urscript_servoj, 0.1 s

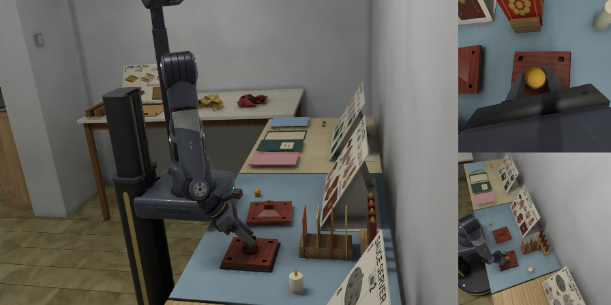R joints 65 43 118 -108 -41 -150, 323 -229 68, 59 22 -78, 35 -94 0, 43. Torso joints 528. Base. Camera 695 -1394 777, -31 89 -34, 95 30 -10
servoj([1.1264, 0.7510, 2.0592, -1.8831, -0.7138, -2.6241])
rq_move(156)
set_torso([0.528])
set_base([0.000, 0.000, 0.0000])

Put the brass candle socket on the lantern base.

servoj([1.1287, 0.7593, 2.0552, -1.8792, -0.7132, -2.6318])
rq_move(178)
